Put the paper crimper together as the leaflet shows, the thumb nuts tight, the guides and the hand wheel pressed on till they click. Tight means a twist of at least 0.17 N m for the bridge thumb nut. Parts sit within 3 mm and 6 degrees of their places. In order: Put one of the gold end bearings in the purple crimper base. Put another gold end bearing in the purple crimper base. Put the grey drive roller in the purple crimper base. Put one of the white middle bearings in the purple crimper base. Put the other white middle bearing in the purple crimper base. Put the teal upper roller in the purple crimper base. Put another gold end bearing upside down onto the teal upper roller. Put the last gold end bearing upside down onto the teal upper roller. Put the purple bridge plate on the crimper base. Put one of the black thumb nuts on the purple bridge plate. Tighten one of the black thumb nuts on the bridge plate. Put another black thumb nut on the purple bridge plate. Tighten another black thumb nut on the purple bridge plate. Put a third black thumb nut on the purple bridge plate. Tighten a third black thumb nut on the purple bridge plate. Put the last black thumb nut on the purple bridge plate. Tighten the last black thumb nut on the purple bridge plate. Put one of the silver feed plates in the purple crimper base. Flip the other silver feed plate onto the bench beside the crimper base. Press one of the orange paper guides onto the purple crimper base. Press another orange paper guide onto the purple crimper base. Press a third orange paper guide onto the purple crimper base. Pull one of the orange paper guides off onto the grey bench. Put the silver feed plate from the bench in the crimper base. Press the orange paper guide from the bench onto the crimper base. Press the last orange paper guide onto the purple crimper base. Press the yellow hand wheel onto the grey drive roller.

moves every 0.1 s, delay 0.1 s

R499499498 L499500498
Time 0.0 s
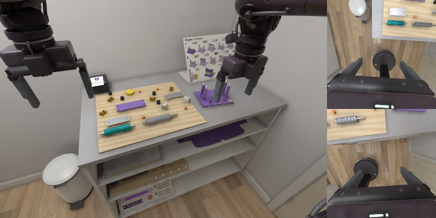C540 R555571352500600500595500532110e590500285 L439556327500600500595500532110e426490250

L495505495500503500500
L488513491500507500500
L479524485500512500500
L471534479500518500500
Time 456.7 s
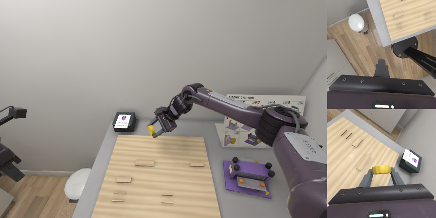C540 R485641378437578501455463581050e576573319 L405598300501600499589499455000e381518230

B496493477
B494489465
R505499499 B493485454
B491482445
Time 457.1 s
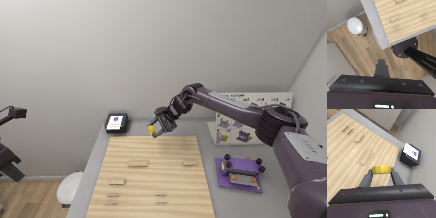C540 R486641378438578501455463581050e578573319 L406599300501600499589499455000e383518230

B490479438
B489477431
B488477427
B487476424
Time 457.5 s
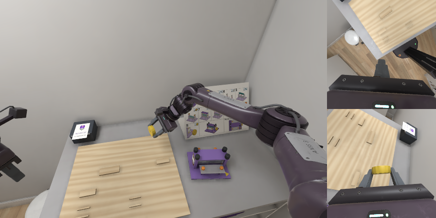C540 R486641377437578501455463581050e577573319 L406599299501600499589499455000e382518230

B487476424
B487476426
B488477429
B489479435
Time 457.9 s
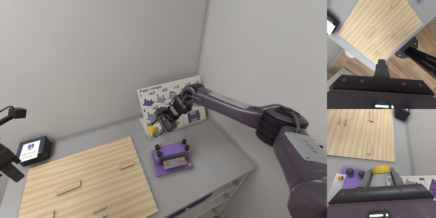C540 R485641377437578501455463581050e576573319 L405598299500600499589499455000e381518230

B490482442
B492484451
B494487461
B496491472
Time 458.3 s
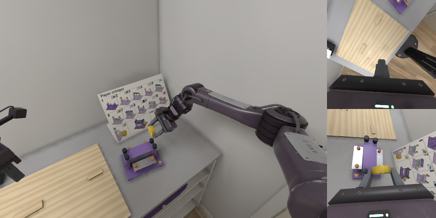C540 R485641377437578501455463581050e575573319 L405598299500600499589499455000e380518230

B497495484
hold
hold
hold
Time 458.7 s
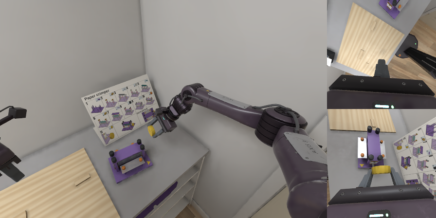C540 R485641377437578501455463581050e575573319 L405598300500600499589499455000e380518230

hold
hold
hold
R500509499 L509493507e510488511
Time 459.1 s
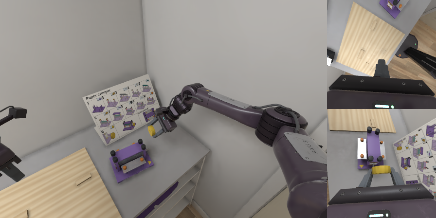C540 R485641378437578501455463581050e577573319 L406599300501600499589499455000e382518230

R497521499501499500500 L515489517e518481521
R498532500 L525492531e523484535
R500536500 L533500541e527491547
R501531500 L537511544e528499550
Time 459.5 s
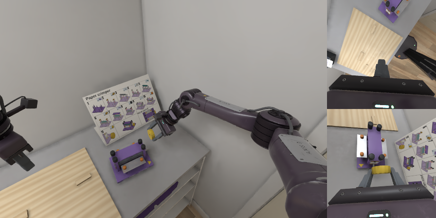C540 R484650378437578500454462580050e573576320 L412596308500600499589499455000e388512239

R501522499 L536520542e528507549
R501510498500500500500 L533528538e525516547
L530533534e524523545
R500498498 L527538532
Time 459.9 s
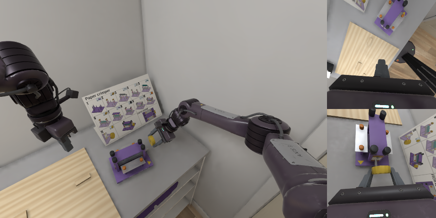C540 R484660377437578500454462580050e570580318 L427604326500600498589499455000e399514258

L525541532
L524543531
L524544530
L524544529
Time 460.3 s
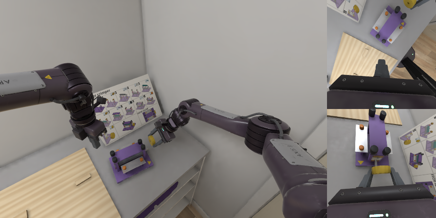C540 R484660378437578500454462580050e570580319 L439622341501600498589499455000e411526275

L523543529
L521544527502500501500
L517545522e542551516
L509539512e531547508
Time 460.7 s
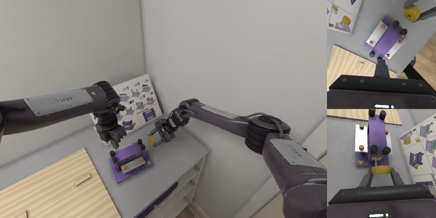C540 R484660378437578500454462580050e570580318 L450641354500600499589499455000e428543287

L502529503e519534504
L497515499501500500500
hold
hold
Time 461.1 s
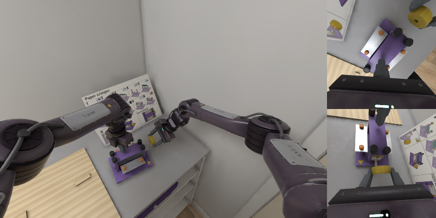C540 R484660377437578500454463580050e570580318 L453655358500600499589499455000e436556289

R500499498
hold
hold
R499499498 L497500496
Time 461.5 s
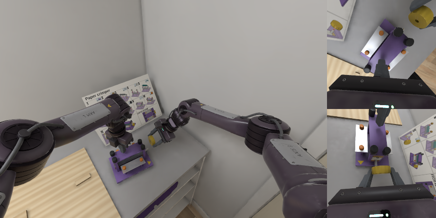C540 R484660378437578500454462580050e570580319 L452654358500600500589500455000e436556289

R498499498 L496500495
L497499495
hold
hold
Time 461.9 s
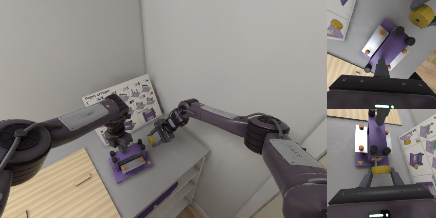C540 R484660377437578500454462580050e570580319 L452655358500600500589500455000e435556289

hold
hold
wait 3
R499500497
R499508497 L500502497
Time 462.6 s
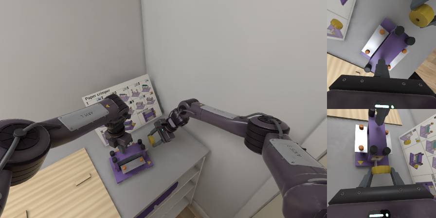C540 R484660378437578500454462580050e570580319 L452655358500600500589500455000e435556289

R498518497 L500505497
R498525496 L500506497
R496526496 L500506498
R495520496 L500506498
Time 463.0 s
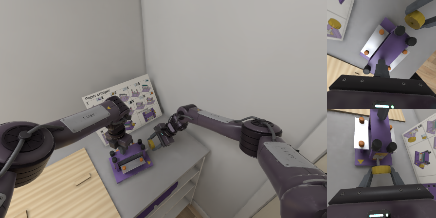C540 R483669377437578500454463581050e566583318 L452657358500600500589500455000e435558289

R495512495 L500505497
R496505495 L500504497
R497501496500501500500 L500506497
R497499497 L500508497
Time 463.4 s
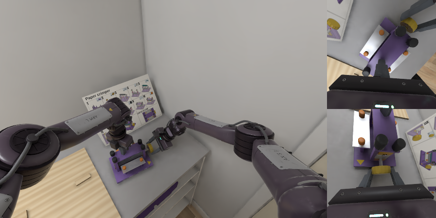C540 R481674376437578500454462580050e563586318 L452658359500600500589500455000e437560290

R496499497 L501509497500501500500
R496499498 L501510497
R495499497
R494499498500499501500
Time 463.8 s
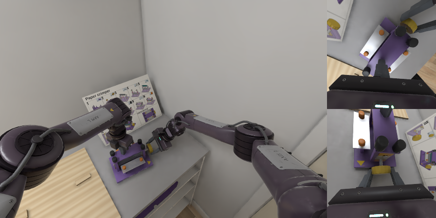C540 R481674376437578501455462581050e562587319 L452659359500600500589500455000e438560290

hold
R494500497
R494501497
R495501496
hold
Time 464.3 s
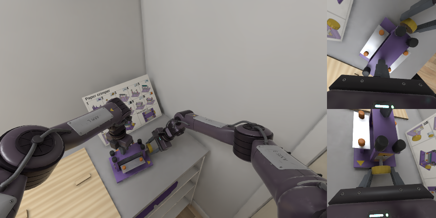C540 R480674377437578501455462581050e561587319 L451658359499600500589500455000e438561290

R495500495
R495499494
R493499494
R491499494
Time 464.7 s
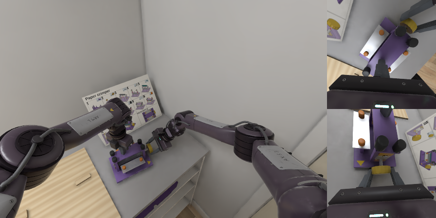C540 R480674376437578502455462581050e562587318 L452658359500600500589500455000e438560290

R490499494
hold
L501510498
hold
hold
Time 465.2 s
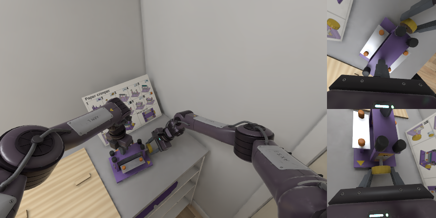C540 R480674376438578502455462581050e562587319 L451658359500600500589500455000e438561290

R492498495
R494497496
R494498497
R493498498
R493499498
R493500498
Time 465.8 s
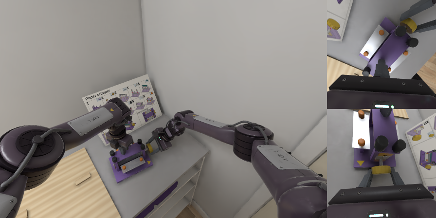C540 R480674377437578501455462581050e562587319 L452658359500600500589500455000e438561290

hold
R494501497
R494501496
R495501495
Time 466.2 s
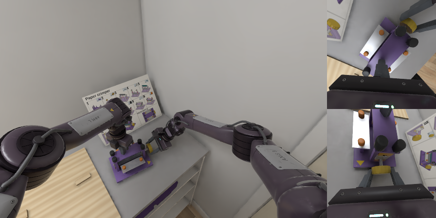C540 R480674377437578501455462581050e561587319 L451658359500600500589500455000e438561290

hold
R495501494
R495500494
R495499494
